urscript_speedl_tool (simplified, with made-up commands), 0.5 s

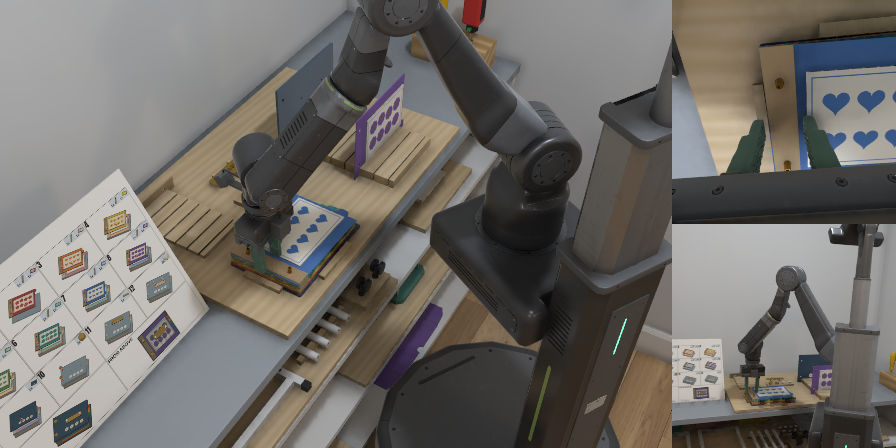R -128 1101 1056, 1 100 0, 52 0 85, 37. Base. Camera 1961, 0 69 72, 100 1 0

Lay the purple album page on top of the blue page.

speedl(in_tool([0.000, 0.004, -0.020, 0.01, 0.01, -0.02]), a=5)
rq_move(177)
set_base([0.000, 0.000, 0.000])
